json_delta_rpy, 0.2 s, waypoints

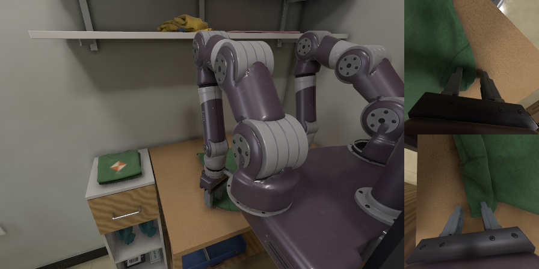R 284 -182 808, 0 0 -100, 86 50 0, 42. L 277 189 803, 0 0 -100, -43 90 0, 43. Base. Camera -170 399 1322, 83 -31 -46, -35 -94 0

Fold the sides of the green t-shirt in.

{"right": {"position": {"x": -0.2, "y": 0.2, "z": -0.7}}, "left": {"position": {"x": -0.2, "y": 0.2, "z": -1.7}}, "base": {"forward": 0.1, "left": 0.0, "turn_left": 0.0}}
